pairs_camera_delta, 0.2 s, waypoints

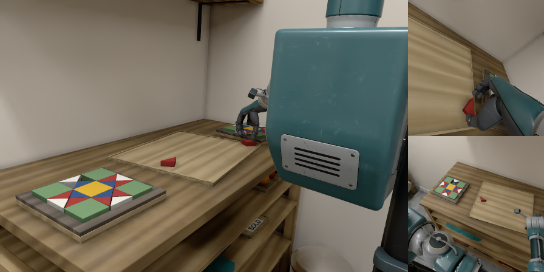R 161 -7 1139, -7 96 29, -60 -27 76, 44, tips 15 17 125, 24 77 125, 6 76 126, -9 41 66, -21 39 60. Base. Camera 330, 5 -96 -26

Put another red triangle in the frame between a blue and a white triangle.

position x=+1 y=+4 z=+1 grip=-1 thumb thumb_x=+0 thumb_y=-1 thumb_z=+0 index index_x=+0 index_y=+0 index_z=+0 middle middle_x=+0 middle_y=+0 middle_z=+0 ring ring_x=+0 ring_y=+0 ring_z=+0 little little_x=+0 little_y=+0 little_z=+0 | base forward=+0 left=+0 turn_left=+0.0
